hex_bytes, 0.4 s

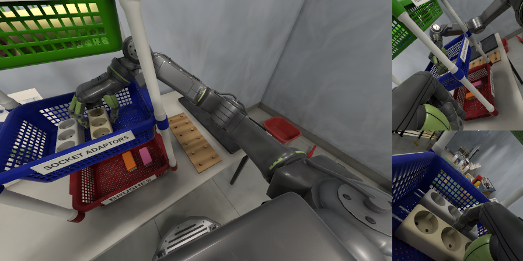R -280 264 276, -31 94 -15, -78 -35 -52, 43, tips 16 18 124, 24 76 125, 6 77 125, -10 42 56, -22 42 51. L -456 190 -73, 19 95 24, -58 30 -75, 0, tips 21 -44 80, 17 -48 124, 6 -44 74, -10 -40 66, -22 -39 59. Base. Head -22 48. Camera 531, 0 74 67, 100 0 0

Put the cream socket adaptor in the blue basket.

8167FE7E7800800800B397F080A8018008008008008008008068137ED800800800800800800800800800FFF800800800800800800800800800800800800800800800800800800800800
